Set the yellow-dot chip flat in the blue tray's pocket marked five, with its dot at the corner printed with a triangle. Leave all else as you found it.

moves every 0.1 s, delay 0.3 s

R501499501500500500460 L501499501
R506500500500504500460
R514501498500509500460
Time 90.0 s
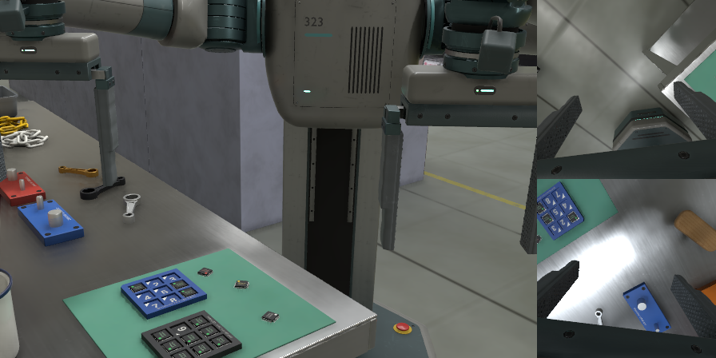C519 R433563424500600500400500506128e390509496 L546566385500600500400500505128e605516445

R522503497500516500461
R528504495501520500500
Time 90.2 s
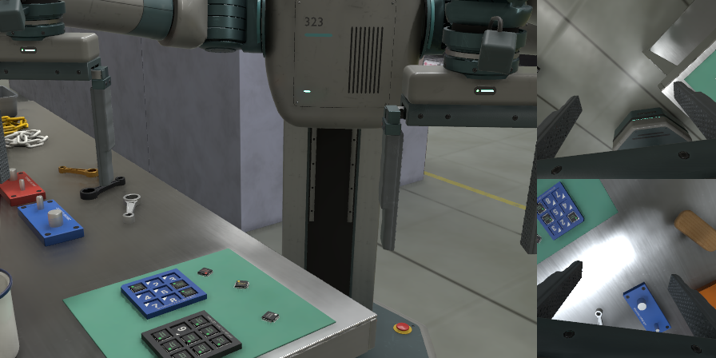C519 R433563424500600500400500506104e390509496 L546566385500600500400500505128e605516445

R531504495501523500500
R533504494501523500500
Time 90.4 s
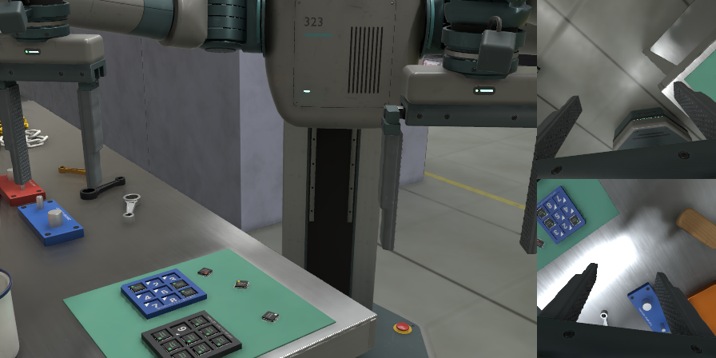C519 R436564423500600500401500512064e390508495 L546566385500600500400500506128e604516445

R533504495501523500500
R533505495501523500500
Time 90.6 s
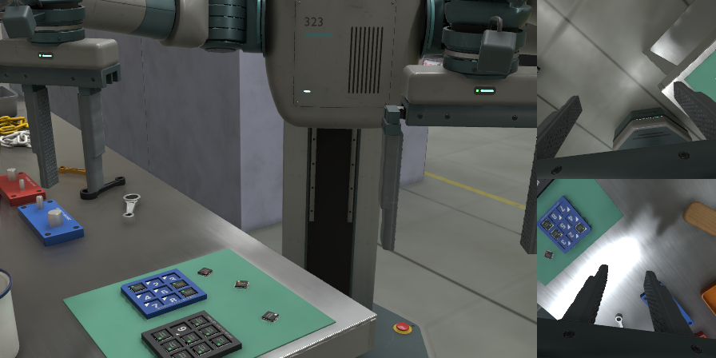C519 R440565422500600501403500525050e392508493 L546566385500600500400500506128e604516445

R532505494500524499500e518496482
R532505494500524499500e518498482
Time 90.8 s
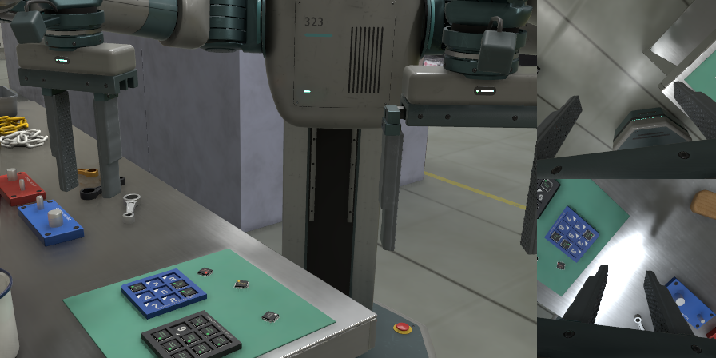C519 R446566421500600501408500539050e395508489 L546566385500600500400500505128e604516445

R532504494500524499500e518497483
R533504495500523499500
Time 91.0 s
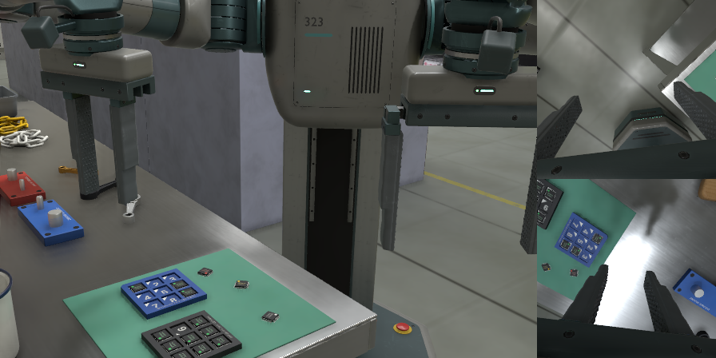C519 R452567420500600502414499551050e398508486 L546566385500600500400500506128e604516445

R533505495500523499500
R532505495500523499500
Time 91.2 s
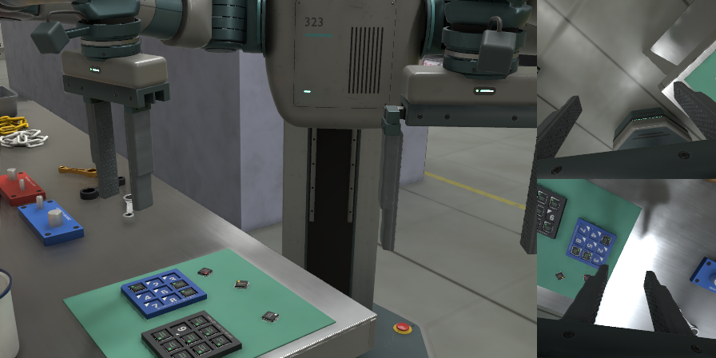C519 R457568419501600502423500564050e401507483 L546566385500600500400500506128e604516445

R531506494500524499500
R531506494500524499500
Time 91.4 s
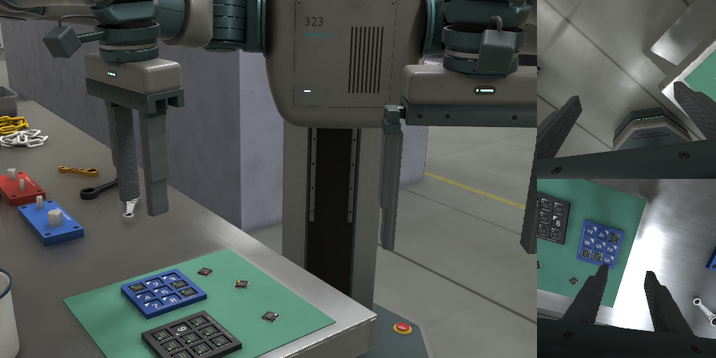C519 R463569417502600502433500574050e404506480 L546566385500600500400500505128e604516445

R531507495501524499500
R530507495500523499500
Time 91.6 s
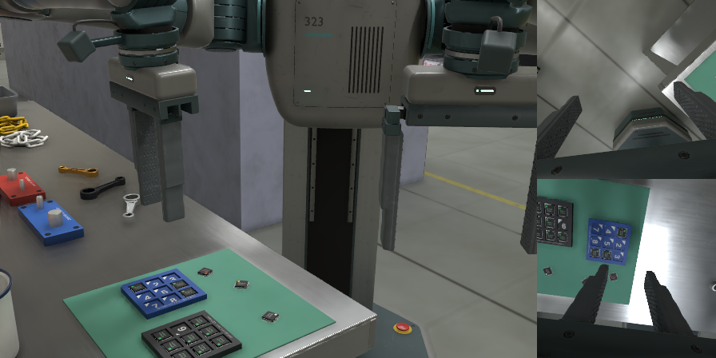C519 R468570416503600502444500583050e407506478 L546566385500600500400500505128e604516445

R529508495500523499500
R527509495500523499500
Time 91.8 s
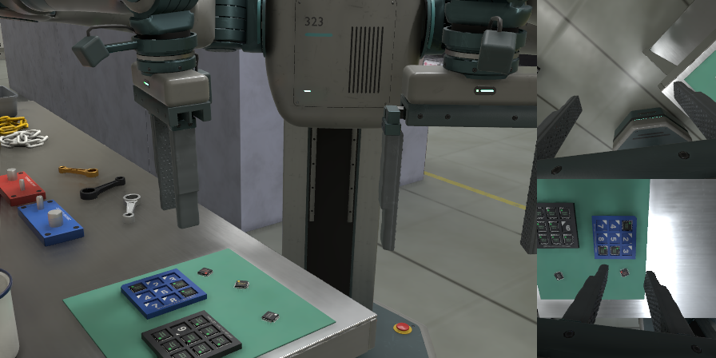C519 R474571415503600502457500590050e411506475 L546566385500600500400500505128e604516445

R525511495500524499500
R523513496500523499500e516503489
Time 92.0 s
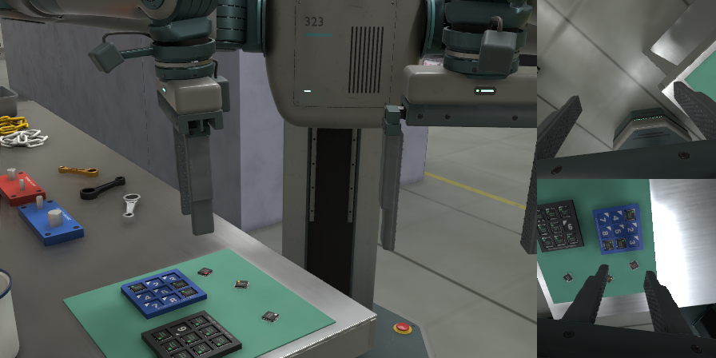C519 R479573414504600502471500596050e414507472 L546566385500600500400500505128e604516445

R520513496500522499500
R516512497499519499500
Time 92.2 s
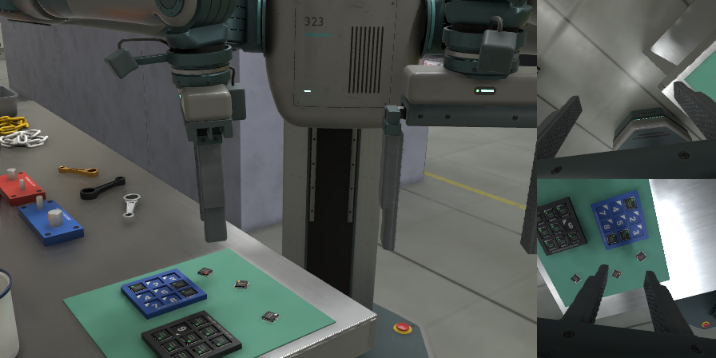C519 R484574413505600501485499599050e417507470 L546566385500600500400500506128e604516445

R511509499499513500500
R506505500499507500500
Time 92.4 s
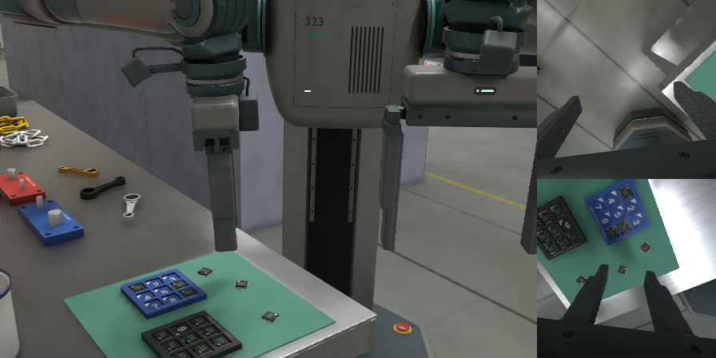C519 R488577412505600501499499600050e419507468 L546566385500600500400500506128e604516445

hold
hold
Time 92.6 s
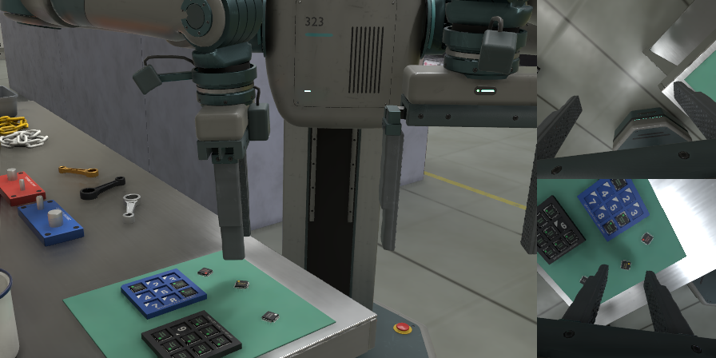C519 R490579411506600500510500599050e421508467 L546566385500600500400500506128e604516445

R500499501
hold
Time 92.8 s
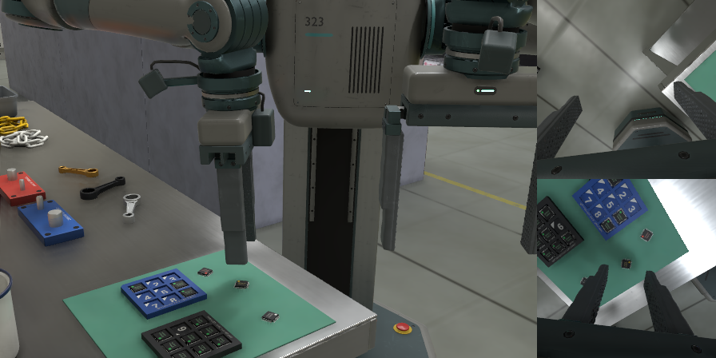C519 R491580411505600499514500599050e422508467 L546566385500600500400500506128e604516445

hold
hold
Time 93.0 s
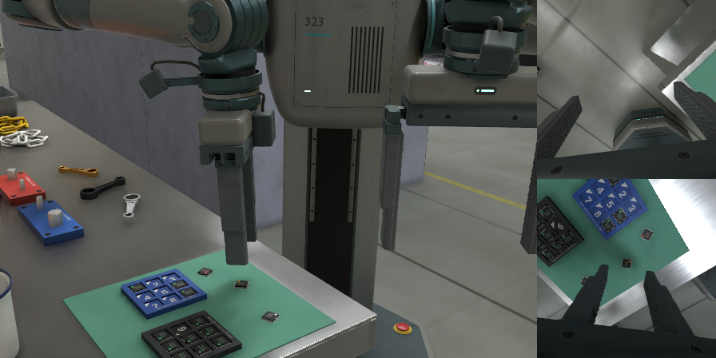C519 R491580411506600499514500599050e422508467 L546566385500600500400500506128e604516445

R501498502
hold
